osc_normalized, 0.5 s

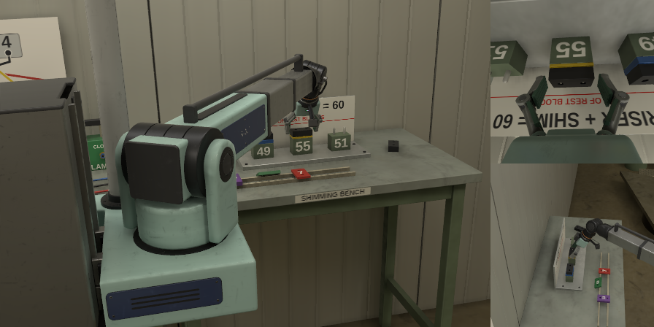R 508 779 94, 1 50 -86, -100 2 0, 82. Base. Camera -3 -839 578, 18 93 -33, 98 -21 -4

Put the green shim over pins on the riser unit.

[-0.413, -0.504, 0.034, -0.244, 0.005, 0.008, -0.70, 0.000, 0.000, 0.000]
